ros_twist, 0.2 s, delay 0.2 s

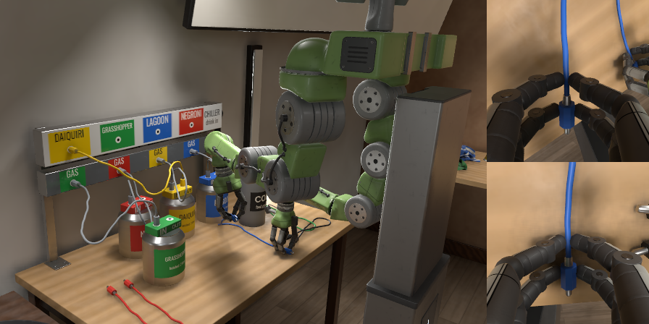R 388 -244 16, 0 0 -100, -9 -100 0, 3, tips 18 -9 148, 18 10 148, -18 15 147, -18 -14 147. L 508 -101 155, -16 -14 -98, -59 -78 21, 3, tips 18 7 148, 18 -11 148, -18 -15 146, -18 13 146. Base. Camera -368 1028 767, 57 -77 -28, -80 -61 4

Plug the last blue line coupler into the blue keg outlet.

right_twist: {linear: {x: 0.000, y: 0.000, z: 0.041}, angular: {x: 0.00, y: 0.00, z: 0.00}}
right_gripper: {position: 0.000}
right_thumb: {thumb_x: 0.000, thumb_y: 0.000, thumb_z: 0.000}
right_index: {index_x: 0.000, index_y: 0.000, index_z: 0.000}
right_middle: {middle_x: 0.000, middle_y: 0.000, middle_z: 0.000}
right_ring: {ring_x: 0.000, ring_y: 0.000, ring_z: 0.000}
left_twist: {linear: {x: 0.000, y: 0.000, z: 0.000}, angular: {x: 0.00, y: 0.00, z: 0.00}}
left_gripper: {position: 0.000}
left_thumb: {thumb_x: 0.000, thumb_y: 0.000, thumb_z: 0.000}
left_index: {index_x: 0.000, index_y: 0.000, index_z: 0.000}
left_middle: {middle_x: 0.000, middle_y: 0.000, middle_z: 0.000}
left_ring: {ring_x: 0.000, ring_y: 0.000, ring_z: 0.000}
cmd_vel: {linear: {x: 0.000, y: 0.000}, angular: {z: 0.00}}
